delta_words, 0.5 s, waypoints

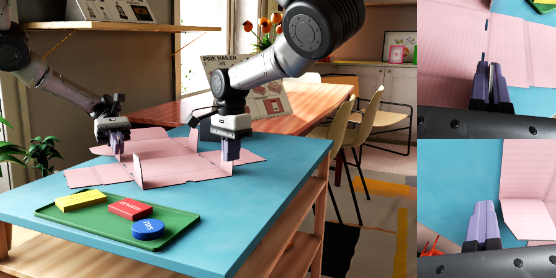R 55 279 943, 3 100 -2, -58 3 81, 0. L -247 295 1083, 38 44 -82, -91 0 -42, 2. Base. Camera 341, 0 25 97, 100 0 0

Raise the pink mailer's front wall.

R right 12 down 6 away 8 tipnear 1 cw 11 L right 0 close 2 B500500500
